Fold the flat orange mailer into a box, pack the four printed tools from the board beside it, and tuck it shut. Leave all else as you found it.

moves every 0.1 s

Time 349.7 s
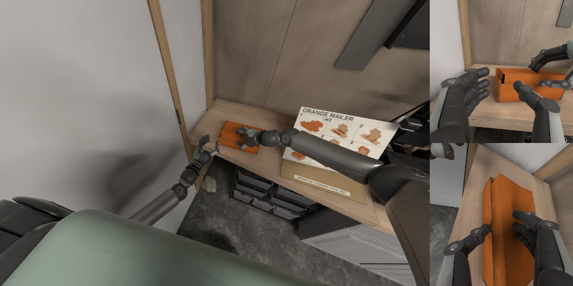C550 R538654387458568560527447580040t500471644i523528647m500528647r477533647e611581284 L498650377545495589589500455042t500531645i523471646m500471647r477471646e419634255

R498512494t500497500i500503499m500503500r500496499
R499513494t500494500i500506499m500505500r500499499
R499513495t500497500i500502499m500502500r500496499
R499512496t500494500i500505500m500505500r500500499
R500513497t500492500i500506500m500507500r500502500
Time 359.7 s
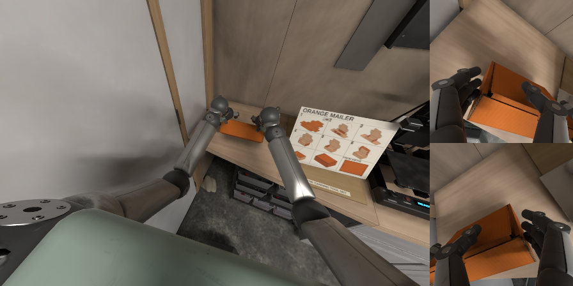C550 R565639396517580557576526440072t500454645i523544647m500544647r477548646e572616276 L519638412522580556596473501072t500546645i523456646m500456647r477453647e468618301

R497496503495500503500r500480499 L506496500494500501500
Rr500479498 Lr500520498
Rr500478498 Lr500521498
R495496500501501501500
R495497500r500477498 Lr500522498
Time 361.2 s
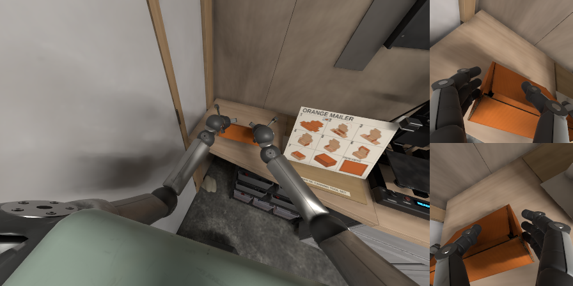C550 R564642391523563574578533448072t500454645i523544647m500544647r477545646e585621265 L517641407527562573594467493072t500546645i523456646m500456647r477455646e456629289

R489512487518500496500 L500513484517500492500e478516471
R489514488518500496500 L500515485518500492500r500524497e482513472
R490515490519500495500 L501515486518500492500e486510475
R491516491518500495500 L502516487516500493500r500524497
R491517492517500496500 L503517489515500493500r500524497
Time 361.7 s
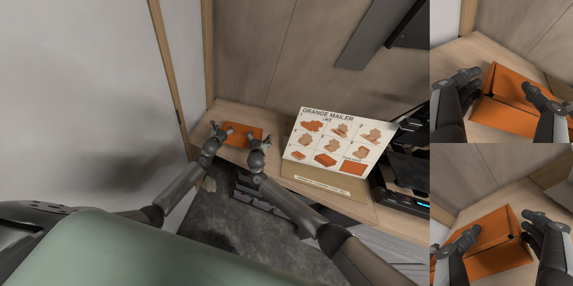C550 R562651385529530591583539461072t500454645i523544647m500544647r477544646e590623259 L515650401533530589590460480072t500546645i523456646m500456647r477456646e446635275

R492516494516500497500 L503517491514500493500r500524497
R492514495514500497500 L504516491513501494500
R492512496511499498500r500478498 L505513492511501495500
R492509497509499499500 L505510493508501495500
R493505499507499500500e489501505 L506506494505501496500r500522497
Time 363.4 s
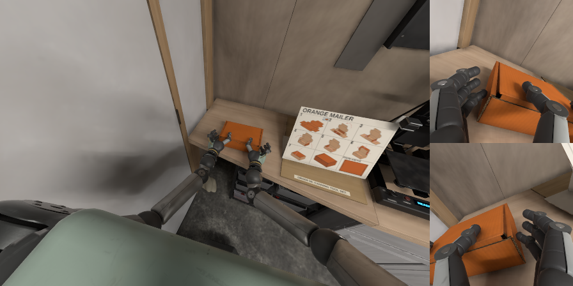C550 R563660382528507596590532471076t500453645i523546647m500546647r477533646e584627257 L512659400535507593589467469076t500547645i523455646m500454647r477468646e444636271

R499503499498499493500r500501500 L499503499503501507500r500498500
R500503499498500494500r500504500 L500503499502500506500r500495501
R499504499499500496500r500509501 L500503499501500504500r500490501
R499503499499500498500r500511501 L500503499501500502500r500488501
Rr500510500
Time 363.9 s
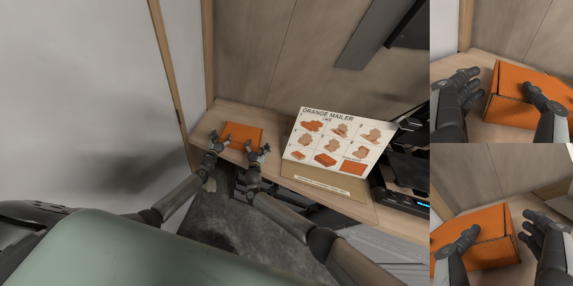C550 R563662382528507596593523471076t500452645i523546647m500546647r477540647e583627258 L512661400535507593592477467076t500548645i523455646m500454647r477460647e444636272

Rt500499501 Lr500494500
R500500499
Rr500501500
hold
L500499499t500501501
R500497499 L500496498
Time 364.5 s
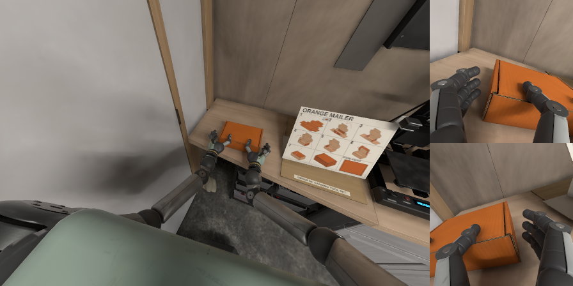C550 R563662382528508596593523471076t500452645i523546647m500546647r477546646e583627258 L512661400535507593592477467076t500548645i523455646m500454647r477454647e444636272

R499491498 L499490497e495499502
R498484492t500497499i500503500m500503500r500503500e510497499 L497484493t500502500i500497500m500497500r500497500
R494478482t500495499i500506500m500506500r500505500e515498494 L493479482t500505500i500494501m500494500r500494500
R490476471t500498500i500503500m500503500r500503500e515501487 L490478470t500502499i500497500m500497500r500497500
R487478460t500496500i500504500m500505500r500504500e513503482 L486478461t500504500i500495500m500496500r500496500
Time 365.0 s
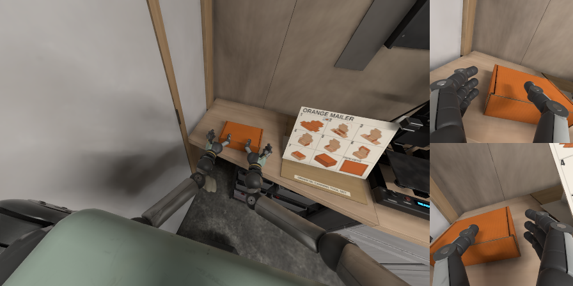C550 R560654374528508596593523471083t500449645i523550647m500550647r477550647e589626254 L510653392535507593592477467084t500551645i523450647m500450647r477450647e437637265

R487481457t500494500i500506500m500506500r500506500e509504481 L485481458t500506500i500494500m500494500r500494500
R487485460e503508477 L485484460
R489488468e496511476 L489488468
R493493479e494509481 L493493480
R497496489e496505488 L496496489
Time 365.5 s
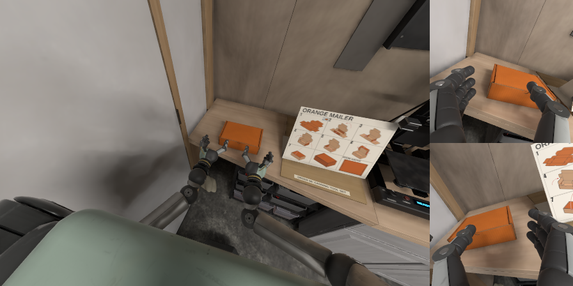C550 R555647356528508596593523471094t500443645i523555647m500555647r477555647e591630243 L503645374535507593592477467094t500556645i523445647m500445647r477445647e426637252

R499498496
R500499498
hold
L500499498
hold
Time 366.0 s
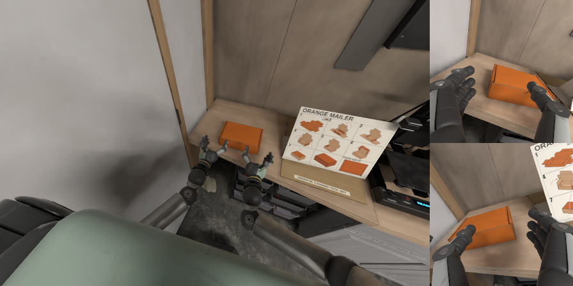C550 R554646355528508596593523471095t500443645i523555647m500555647r477555647e591631241 L503645373535507593592477467095t500557645i523445647m500444647r477444647e426637251

hold
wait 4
L500499498
hold
hold
hold
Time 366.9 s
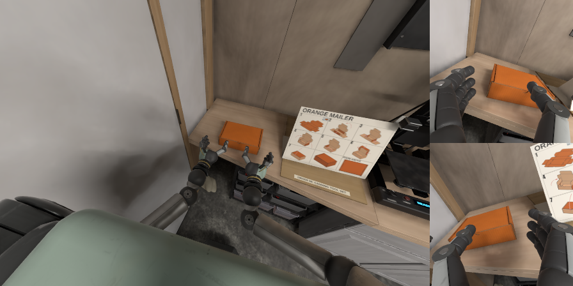C550 R554646355528508596593523471095t500443645i523555647m500555647r477555647e591631241 L503645373535507593592477467095t500557645i523445647m500444647r477444647e426637251

hold
hold
hold
hold
hold
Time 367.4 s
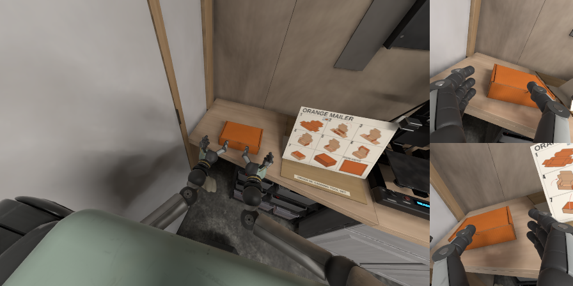C550 R554646355528508596593523471095t500443645i523555647m500555647r477555647e591631241 L503645373535507593592477467095t500557645i523445647m500444647r477444647e426637250

done
